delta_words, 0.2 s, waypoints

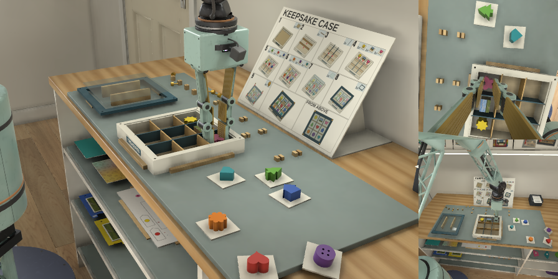R 14 489 1087, 0 100 0, -87 0 -49, 25. Base. Camera 546, 0 43 91, 100 0 0

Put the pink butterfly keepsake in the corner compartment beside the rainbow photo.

R down 2 open 10 B500500500
